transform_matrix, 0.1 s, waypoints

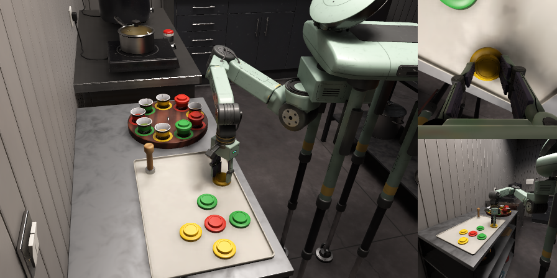R 502 148 833, 0 0 -100, 71 -71 0, 45. Base. Camera 626 1120 1657, -6 -82 -57, -100 4 5
matrix: 0.708 0.707 0.000 0.502 0.707 -0.708 0.000 0.148 0.000 0.000 -1.000 0.833; gripper: 0.045
base: 0.000 0.000 0.000

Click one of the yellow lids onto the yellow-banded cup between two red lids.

matrix: 0.710 0.704 -0.002 0.503 0.704 -0.710 0.002 0.146 0.000 -0.003 -1.000 0.844; gripper: 0.039
